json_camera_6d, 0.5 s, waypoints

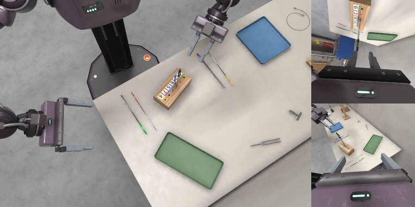R -189 62 678, 81 10 58, 7 97 -25, 110. L 138 -164 828, -41 83 39, 85 50 -15, 34. Camera 980, -1 -29 -96
{"right": {"position": [-0.189, 0.062, 0.678], "rotation": [0.584, -0.243, -0.775, 0.067, 0.965, -0.253], "gripper": 0.110}, "left": {"position": [0.138, -0.164, 0.828], "rotation": [0.318, -0.266, 0.910, 0.854, 0.497, -0.153], "gripper": 0.034}}

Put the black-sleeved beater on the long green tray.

{"right": {"position": [-0.189, 0.063, 0.678], "rotation": [0.584, -0.243, -0.774, 0.067, 0.965, -0.253], "gripper": 0.110}, "left": {"position": [0.109, -0.146, 0.851], "rotation": [0.402, -0.262, 0.877, 0.789, 0.586, -0.186], "gripper": 0.034}}
